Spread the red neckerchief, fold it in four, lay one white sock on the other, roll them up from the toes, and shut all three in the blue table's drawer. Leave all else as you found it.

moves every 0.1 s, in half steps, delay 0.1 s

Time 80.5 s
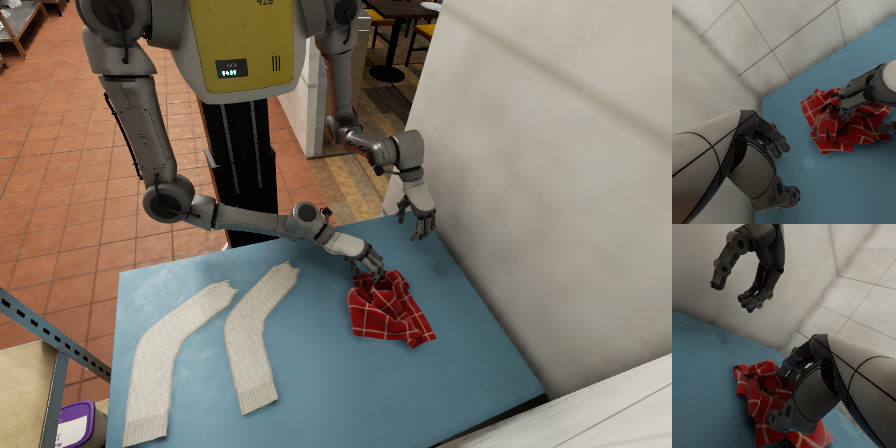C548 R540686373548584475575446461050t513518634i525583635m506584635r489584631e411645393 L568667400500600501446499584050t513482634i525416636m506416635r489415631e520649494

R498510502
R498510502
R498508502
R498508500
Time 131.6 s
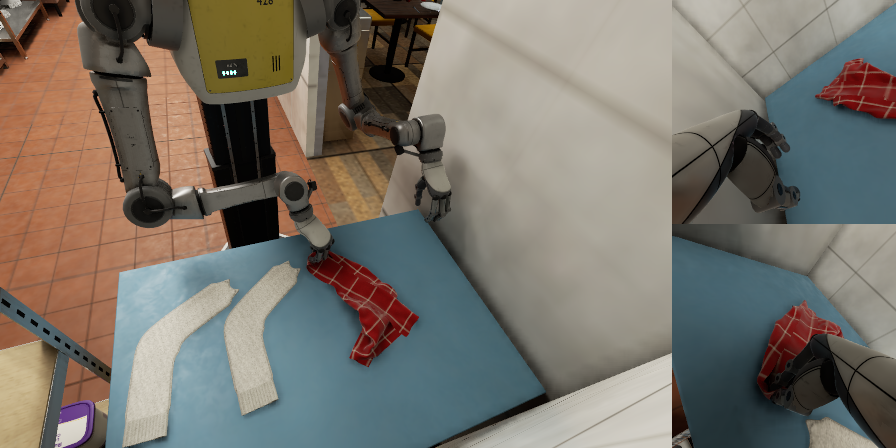C548 R504693392493600505577508437000t517543635i527553635m506552636r489551632e401644387 L582664417501600500458500591050t513482634i525416635m506416635r489416631e531642511

Rt502517494 L494502468500494500500
R498498500t502517494 L492506440500490500500
Rt502517494 L488510419500486500500
Rt502517494 L485512405500482500500
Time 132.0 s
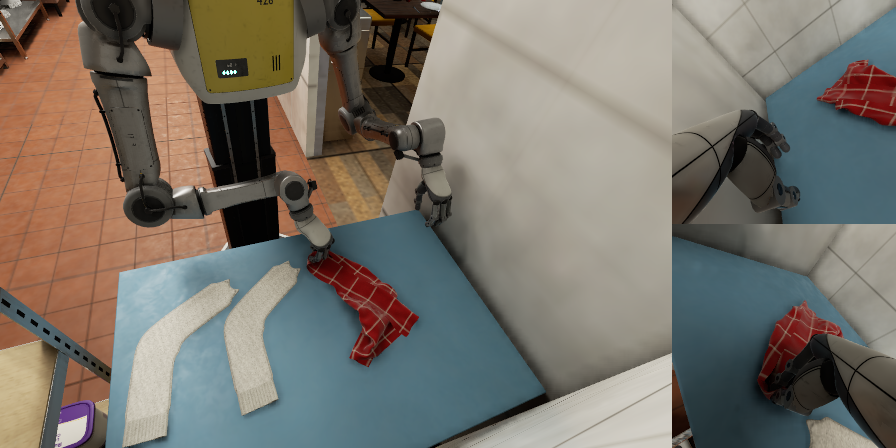C548 R505693392493600505577508437000t517543635i527553635m506552636r489551632e401644387 L581665408500600500454500589050t513482634i525416635m506416635r489416631e531645500

Rt502517494 L485512401500482500500
Rt502517494 L487512399500482498500
Rt502517494 L487512399500482498500e493504404
Rt502517494 L485514399500480498500e512494417
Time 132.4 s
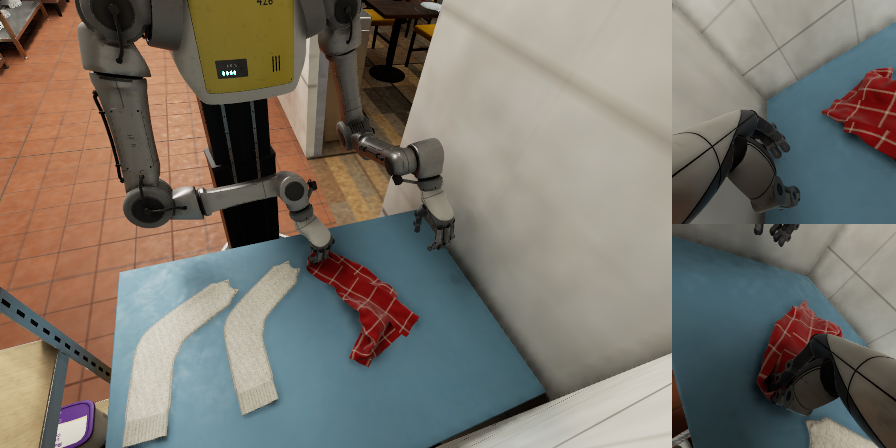C548 R505693392493600505577508437000t517543635i527553635m506552636r489551632e401644387 L579668388500600500443500582050t513482634i525416635m506416635r489416631e529648479

Rt502517494 L483516401498480498500e529486430
Rt502517494 L481522403498482498500e523486428
Rt502517494 L475530405498482500500e519484429
Rt502517494 L470538410498482500500e513484431
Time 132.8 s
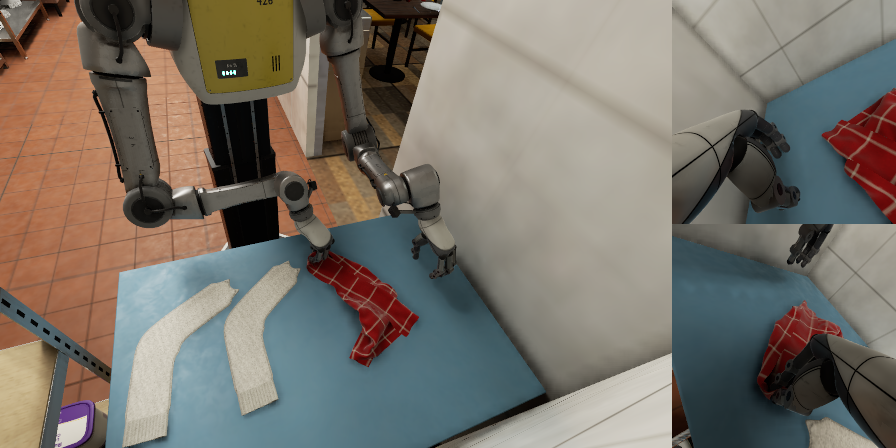C548 R505693392493600505577508437000t517543635i527553635m506552636r489551632e401644387 L575674365500600501431499572050t513482634i525416635m506416635r489416631e533645464

Rt502517494 L468542418498484498500e518480439
Rt502517494 L469542430498486498500e520480446
Rt502517494 L476534446498488498500e517480455
Rt502517494 L483524463498492500500e503486464
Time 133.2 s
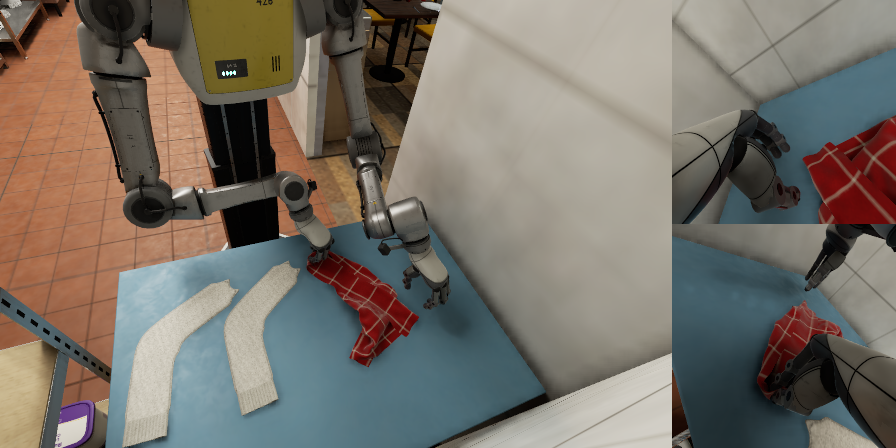C548 R504693392493600505577508437000t517543635i527553635m506552636r489551632e401644387 L570682349501600501424500565050t513482634i525416635m506416635r489416631e536641453

Rt502517494 L491512481e498494478
Rt502517494
Rt502517494 L498498502
Rt502517494
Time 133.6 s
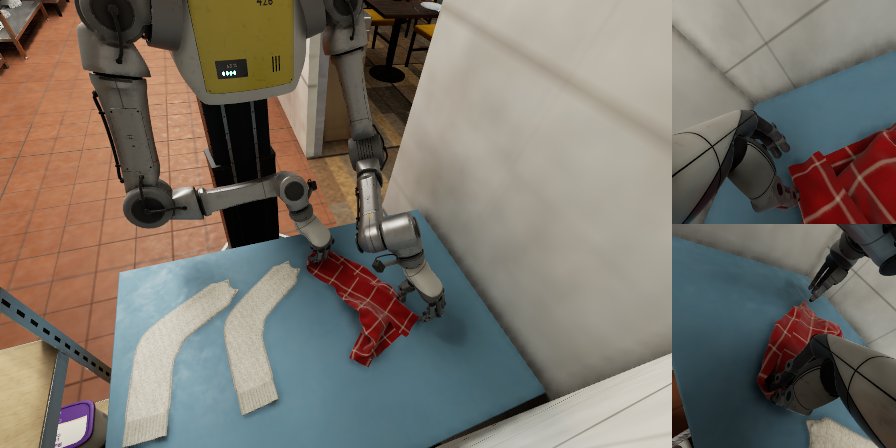C548 R504693392494600505577508437000t517543635i527553635m506552636r489551632e401644387 L568684347500600500423500564050t513482634i525416635m506416635r489416631e536640451

Rt502517494
Rt502517494
Rt502517494 L500498502
Rt502517494 L502498502
Rt502517494
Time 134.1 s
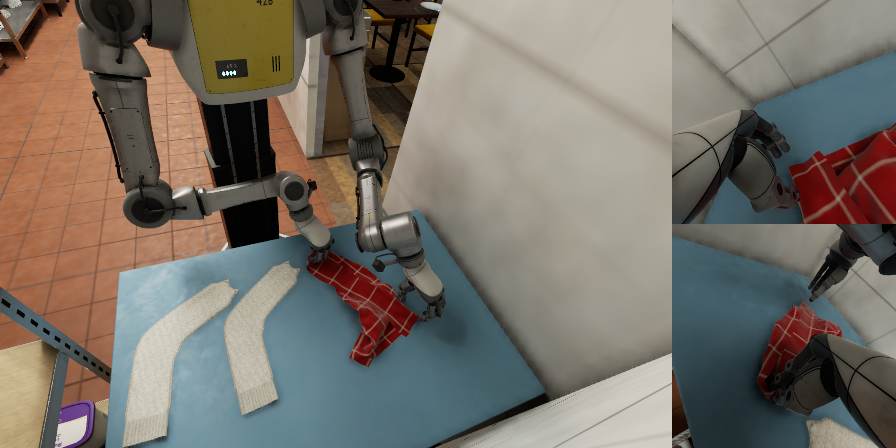C548 R504693392493600505577508437000t517543635i527553635m506552636r489551632e401644387 L569684347500600500423500564050t513482634i525416635m506416635r489416631e536640451

Rt502517494
Rt502517494
Rt502517494
Rt501511496i497495498m501500499r500505500
R498496500t498495499i500512502m501513500r500519502
Rt496479500i499526501m501526501r500529500 L498496502
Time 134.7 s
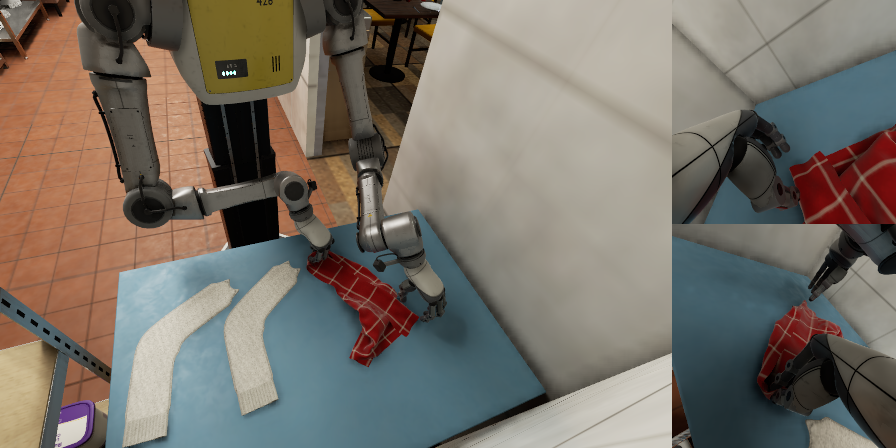C548 R504693392493600505577508437000t517543634i526556636m507555635r489558632e401644387 L569684347500600500423500564050t513482634i525416635m506416635r489416631e536640451

R498496502t496474500i499525500m500529501r500522500 L498494502
R498496502t497480500i499519499m500518500r500510498 L498494502
R498494502i499509499m500508499r500507499 L498494500
R498488498 L500492498498506498500
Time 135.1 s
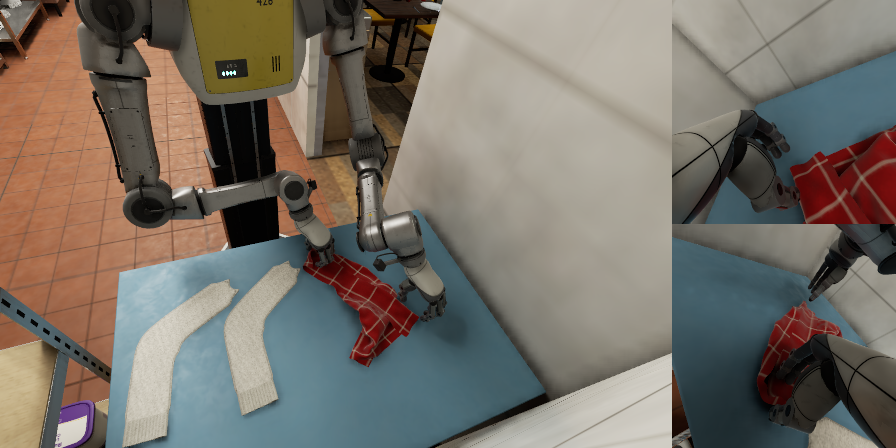C548 R504692392494600505577508437047t513519634i525581636m507582636r489579632e401644387 L569683347500600500423500564050t513482634i525416635m506416635r489416631e536640451

R498480496498500498500 L501488492494514494500
R500472494498500496500e499494488 L503484488489522491500
R500464494496500494500e499494486 L503480486485528489500
R499462492496500494500e499494486 L505480486485530489500
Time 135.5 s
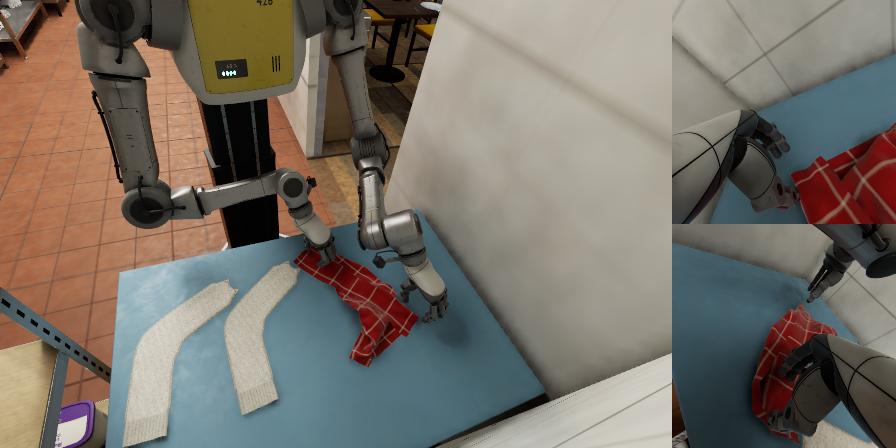C548 R504688391495600504577506437050t513518634i525584636m507584636r489584631e401643385 L570681344505600495431507572050t513482634i525416635m506416635r489416631e540640454

R499462492496500496500e499494488 L503480484483532489500
R499464488496500496500e501494486 L503480484483532489500
R503468484496500494500 L501482484483532489500
R511470463491502491500 L497486486483528491500
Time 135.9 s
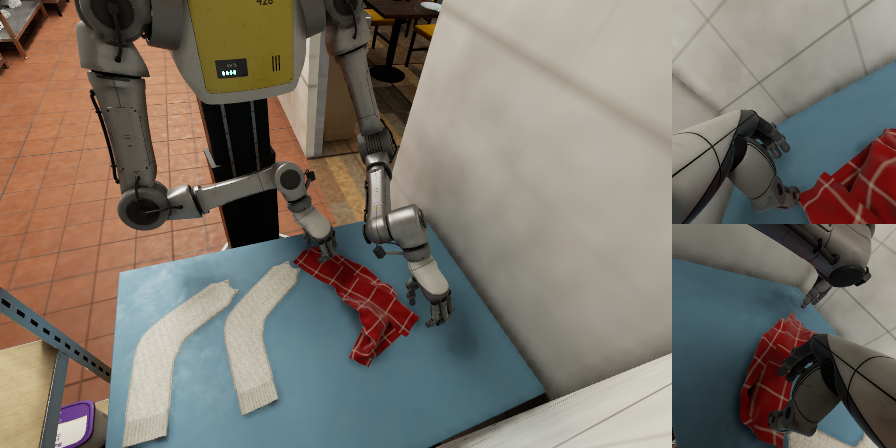C548 R505680388499600500578501437050t513518634i525584636m507584636r489584631e400642383 L571677340511598481452522585050t513482634i525416635m506416635r489416631e546639459

R522470436487502485500 L495490490483522491500
R528476416485504481500e498482464 L494496494483516493500
R534484405483504479500e497480462 L494498496486514495500
R535490403483504479500e500482466 L492500497486512497500
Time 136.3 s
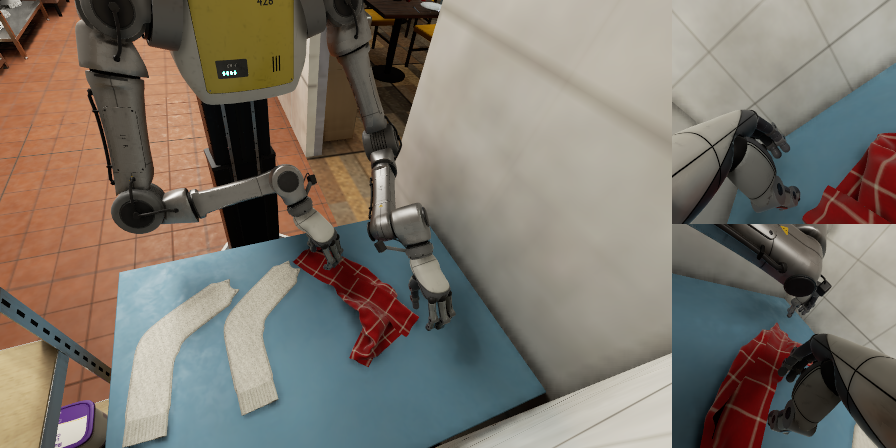C548 R510675374509599492576488436050t513518634i525584636m507584636r489584631e400639377 L571675338513595470464533587050t513482634i525416635m506416635r489416631e548638463

R535492401481502479500e502484472 L490502497486512497500
R535492403481502479500e506486477 L490502497486512497500
R537492403482504477500e511488481 L490500497486512495500
R537494403482504477500e515490485 L492502499486512495500
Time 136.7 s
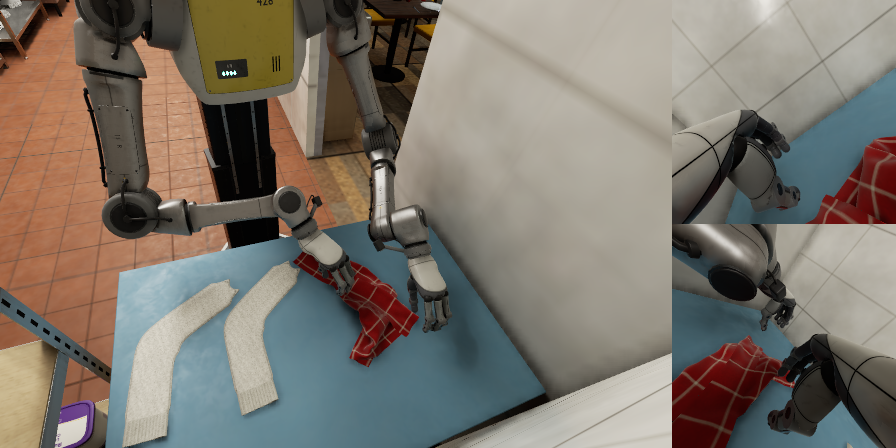C548 R520673351524594478571467437050t513518634i525584636m507584636r489584631e402636372 L569676336512590459474543586050t513482634i525416635m506416635r489416631e547639466

R535492403481502479500e519492489 L492504499486512497500
R537496403481502479500e526496494 L492504497486512497500
R539502403480504477500e536500501 L492504497484512495500
R538522415487502483500e546500505 L491516491488508497500
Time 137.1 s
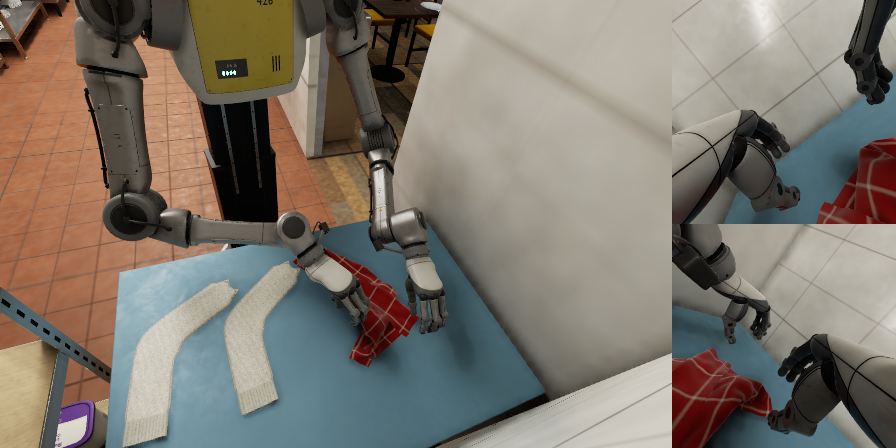C548 R528672333535588467565452441050t513518634i525584636m507584636r489584631e407635370 L567677335511586450482551584050t513482634i525416635m506416635r489416631e545641467

R535544429493500490500e557496506 L489528481494504498500
R530554446e559494506 L488532477
R523550462e555494506 L491528483
R513532479 L493518490
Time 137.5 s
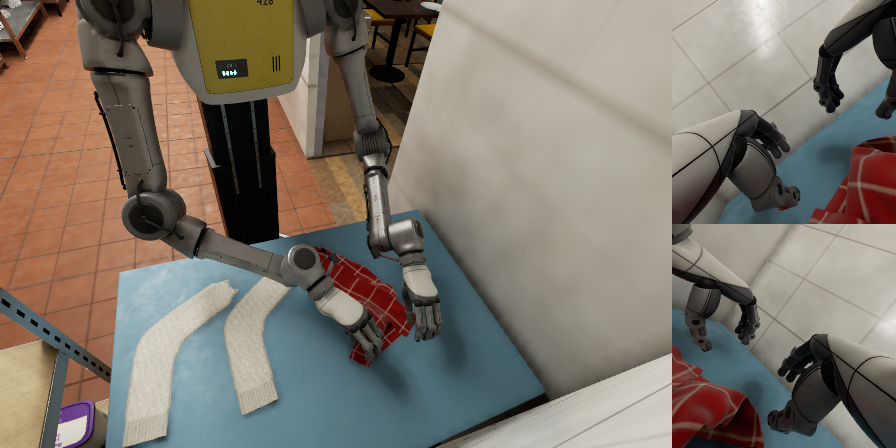C548 R535681318540584463561446443050t513518634i525584636m507584636r489584631e418634371 L566682331510584446484555582050t513482634i525416635m506416635r489416631e539642462

hold
hold
hold
R498508502 L500508502
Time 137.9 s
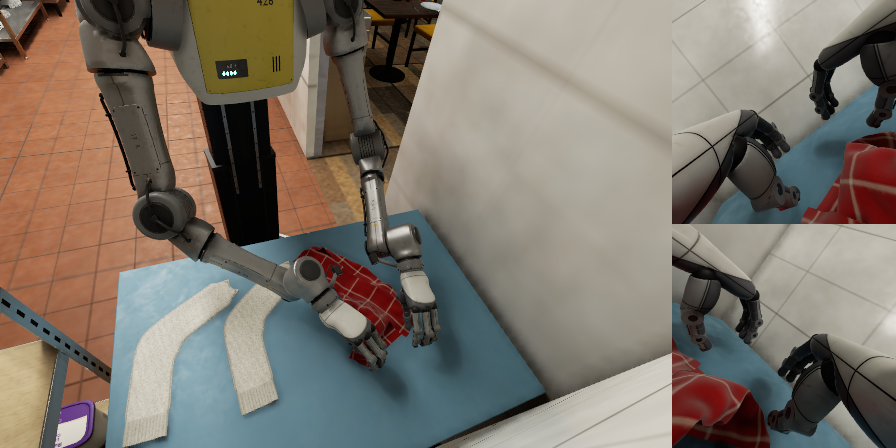C548 R536684317540584463561445443050t513518634i525584636m507584636r489584631e419634371 L565684330510584446484555582050t513482634i525416635m506416635r489416631e538643461

R498520500 L500520500
R496526500 L498526500
R496524502 L496526500
R496522504 L496522502
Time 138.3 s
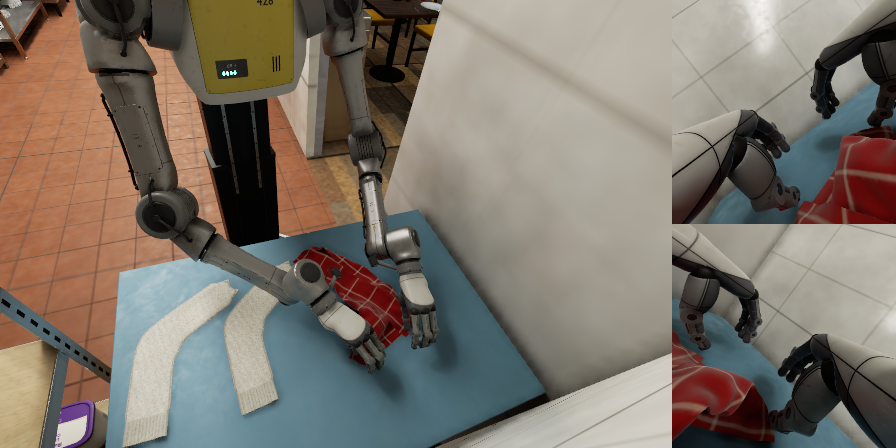C548 R536689316540584463561445443050t513518634i525584636m507584636r489584631e421634373 L565689330510584446484555582050t513482634i525416635m506416635r489416631e535643460

R496518502 L496518502
R496510502 L496510502
hold
L500502500
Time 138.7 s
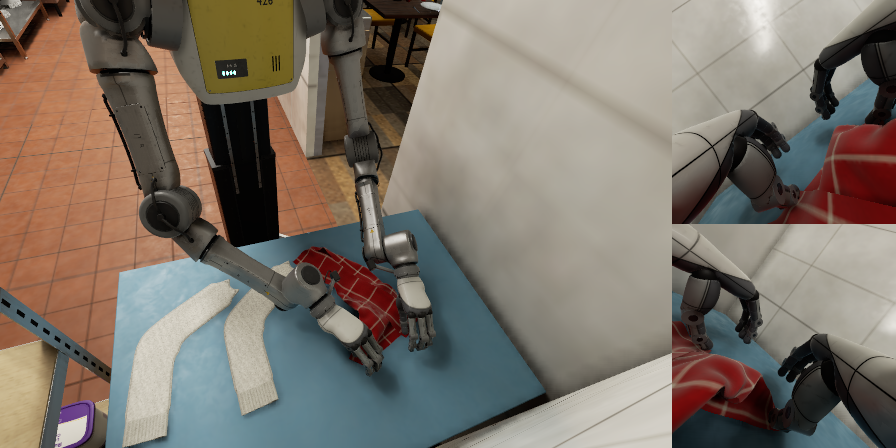C548 R536691317540584463561445443047t514521634i525584636m507584636r489584631e422634373 L565691330510584446485555582047t514480633i525416635m506416635r489416631e533644458

Rt499496501 Lt499504501
Rt499495501 L504502500
R496500494500504500500 L516500501500498500500t499505501
R491500487500508500500t499494501 L532502500500494500500
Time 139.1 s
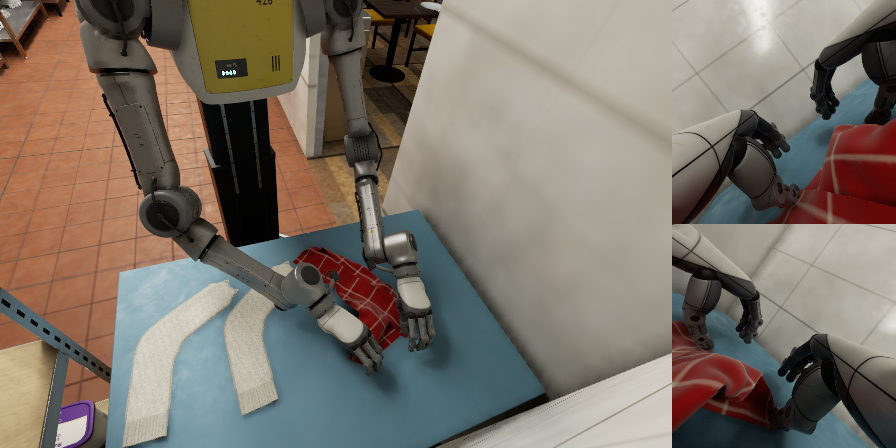C548 R536691316540584463561445442047t514521634i525584636m507584636r489584631e422634373 L566691330511584446484555582047t514480634i525416635m506416635r489416631e534643458

R489502481500508500500t499493500 L544502501500492500500t499505500
R487502481500508500500 L546502503500490500500t499506500
R485502483498508500500t499492500 L546502505500490498500
R485502489498508500500 L547502507500488498500
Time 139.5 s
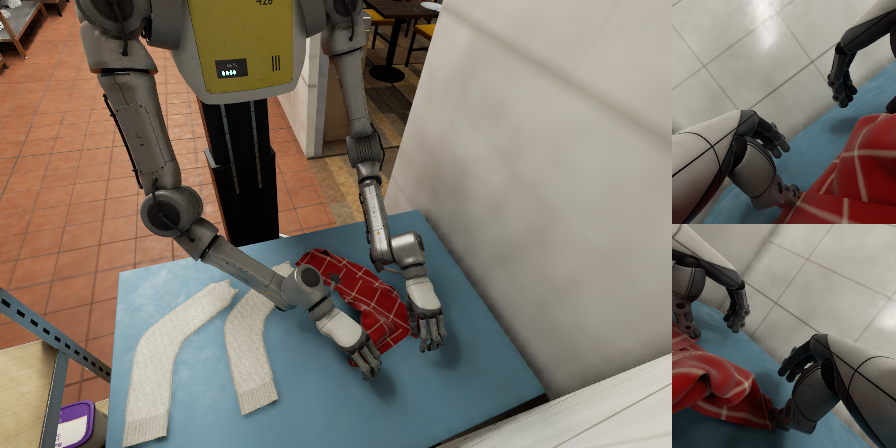C548 R534691313538584461558446439047t514520634i525584636m507584636r489584631e422634373 L574691330513584447479555581048t514480634i525416635m506416635r489416631e535642455

R487502491500508500500t499492501 L547502513500488500500t499507500
R487502493500508500500t499491501 L545502515500488500500t499507501
R486502495498508500500 L545502515500488498500
R486502495498506500500 L543502515500486498500
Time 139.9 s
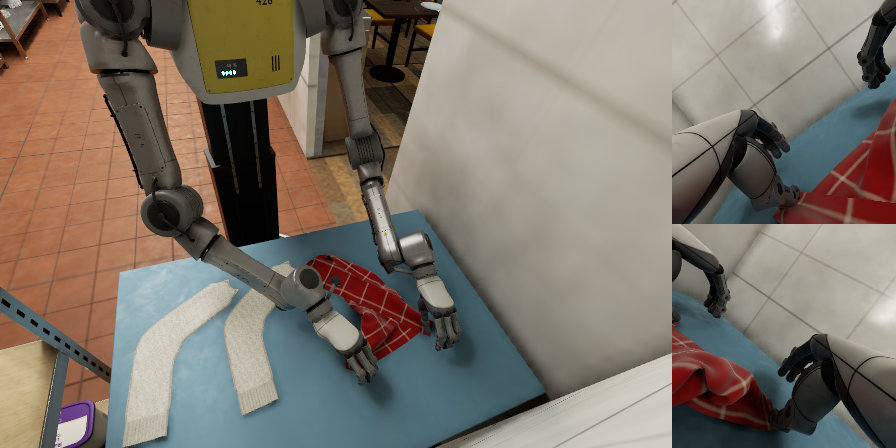C548 R532691311536584459555446436048t513520634i525584636m507584636r489584631e422635374 L583691332517584448473555579049t513481634i525416635m506416635r489416631e534642454

R486502495500506500500t499491500 L543504517500486498500
R486504495500506500500 L545504517502486500500
R486504495500506500500t499491500 L545504517500486500500
R486504495498506500500 L547504517500488498500t499507500
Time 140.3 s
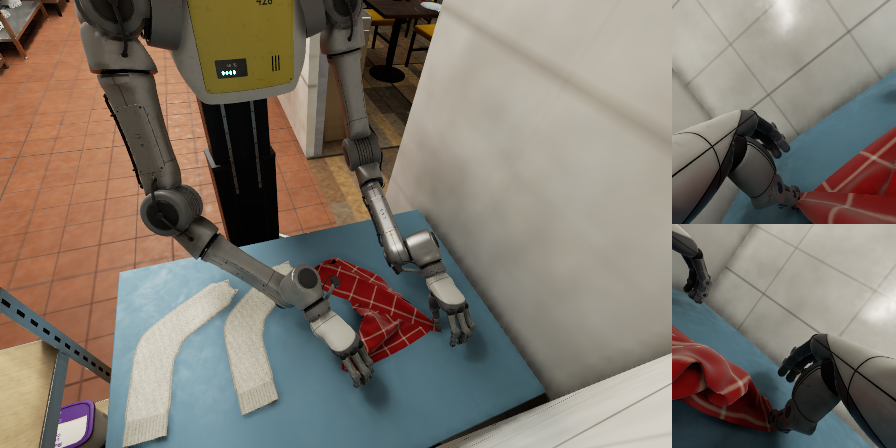C548 R529691310534584457552446434049t513519634i525584636m507584636r489584631e421636375 L593691335522584450465554576049t513481634i525416635m506416635r489416631e533642452

R486502495498508500500t498490500 L545504515500488498500
R486504495 L545504515502488498500
R488504495500506500500 L541502515500488498500t499508500
R486504495 L535504514500490498500
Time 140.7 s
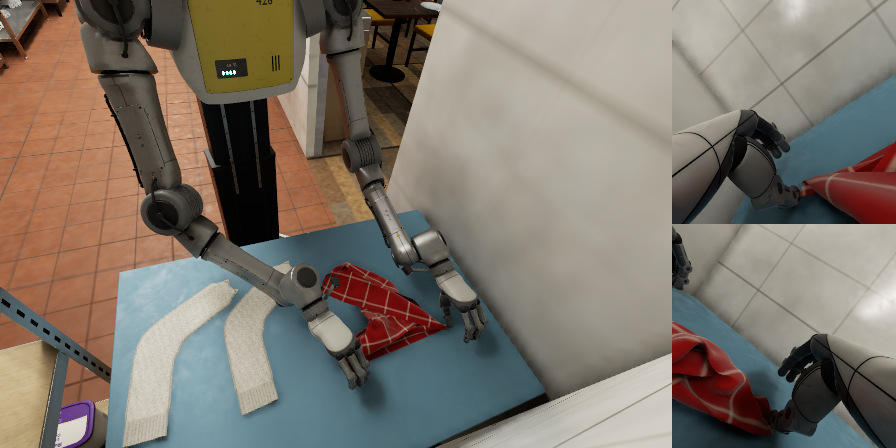C548 R528691309532584456549445432050t513518634i525584636m507584636r489584631e421636376 L601691337526584452460554574049t513482634i525416635m506416635r489416631e532641449

R490504497500504500500 L521504509
hold
L504504506500498500500
hold
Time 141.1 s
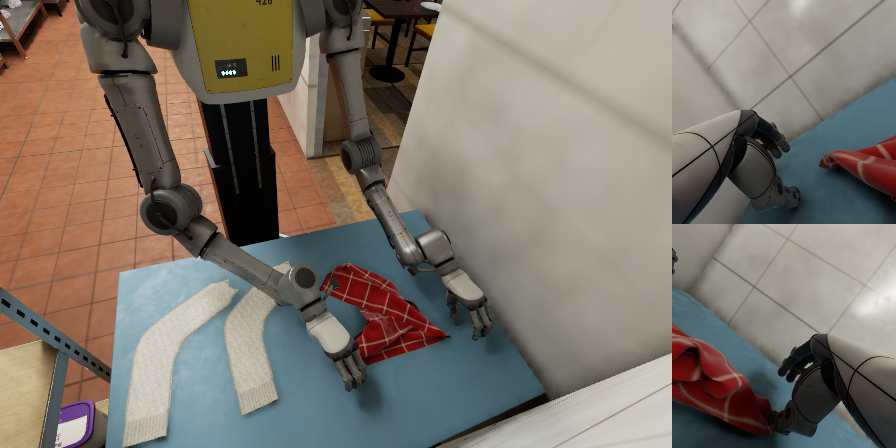C548 R526691308531584455547445431050t513517634i525584636m507584636r489584631e420636377 L605691338528584453458555572050t513482634i525416635m506416635r489416631e532641447

Rt499492501
R498502502500502502500t499497501i500498500m500498500r500498500 L500500502504500500500t500502500i500502500m500502500r500502500
R498494502508508505500t500501500m500499499r500496500 L496492498512500505500t500499500i500501500m500501500
R500484502517516509500t500507499i500495499m500497499r500493500 L490482495519500511500t500493500i500504500m500502500
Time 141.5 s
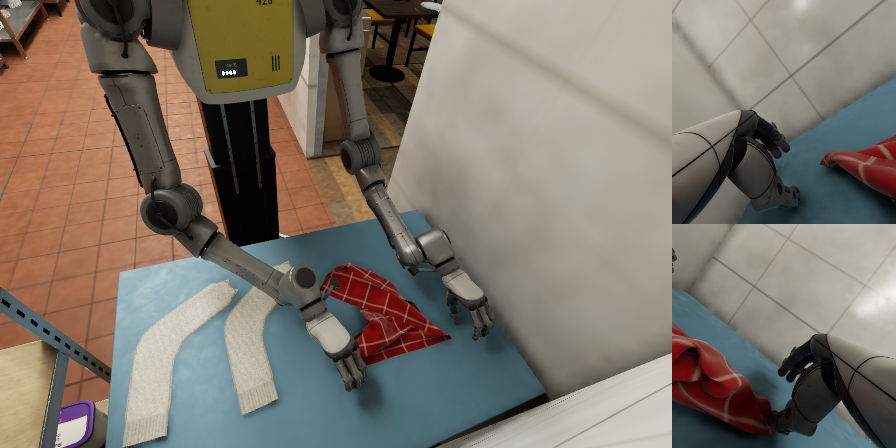C548 R526691308529585457547448428049t513517634i525582636m507582635r489582631e421637378 L605691338526586456456551574048t513482634i525417635m506418635r489417632e533640448

R500474504521522511500t500501500i500499500m499500500r500499500e529498512 L483474493523500514500t501486498i499507499m500503499e568482523
R501470510523524512500t500505499i500496499m500498500r500498500 L480474495527502514500t501484497i499508499m500505499
R499474510525524514500t500499500i500502500m500500501r500503500 L480476495527502516500t499504500i500498500m500499500
R501480510525524514500t500499500 L476480494527502516500m500498501
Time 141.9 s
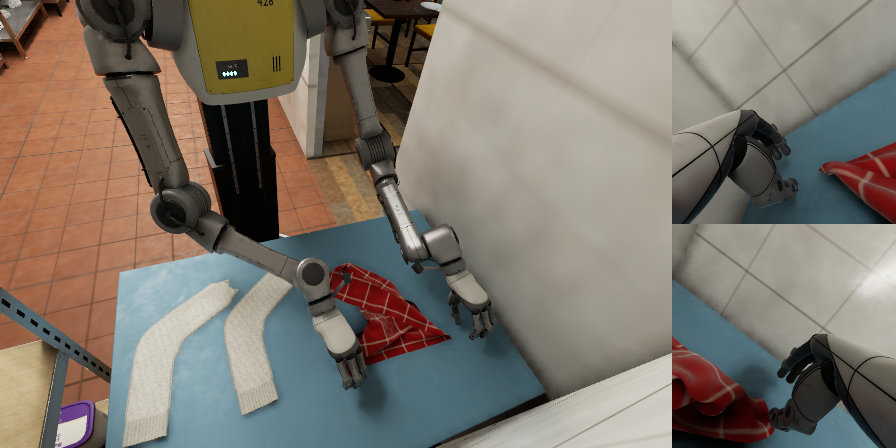C548 R526687309518592466539462416042t514522634i525579635m507581635r489579631e427637380 L602688337519593470453536581029t516468632i524424634m506421634r489418632e546637452

R499486508525526512500m500501500 L475486492525502514500t498511502
R499490508523528508500r500501500 L475492492521502513500
R497496510522528504500e546478495 L475494492517502511500
R495498510522530504500e541472483 L474496494517502509500
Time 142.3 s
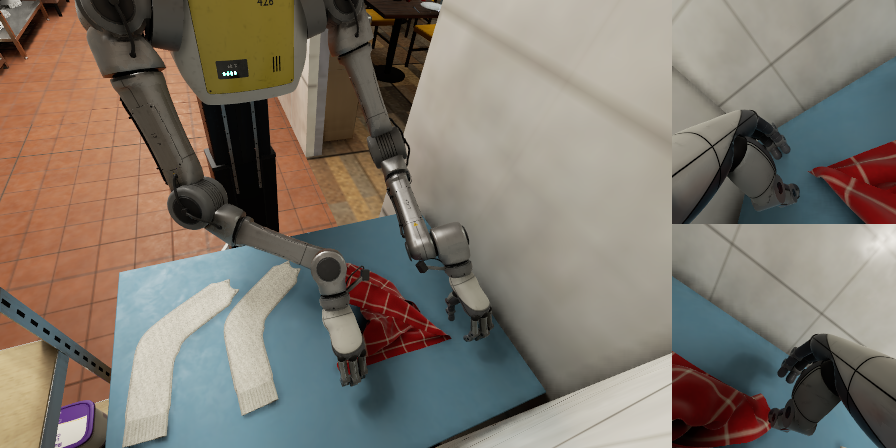C548 R526685312506598482522481404046t514520634i525582635m507582635r489582631e436634382 L596686336508599486451516586045t514480634i525419635m506418635r489418632e551632448

R495500508520530505500e541468477 L473500492517502509500
R497500510520528505500e541468479 L473502492517502509500
R497500510518524505500e535470480 L477500494515500509500
R497498508516520503500e529474480 L482500497513500507500
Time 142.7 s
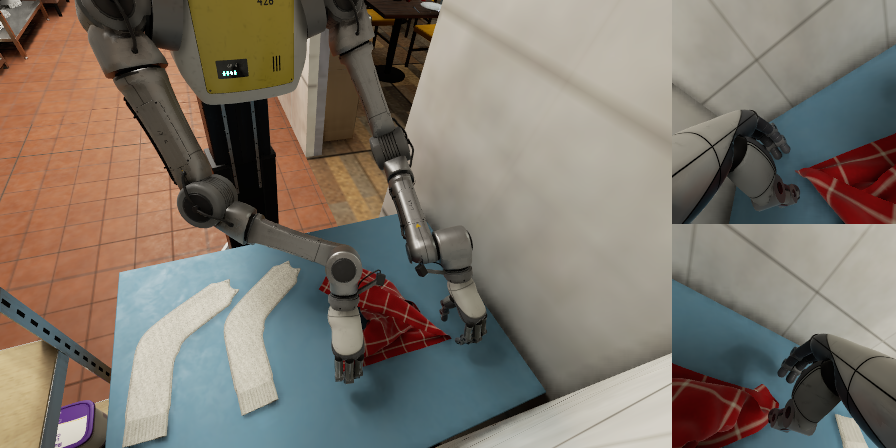C548 R525686314501600496503496400046t514520634i525582635m507582635r489582631e442629378 L591687335502600498451503587045t513480634i525419635m506418635r489418632e551630442

Re519482485 L488498499
R496498502504504502500
hold
hold
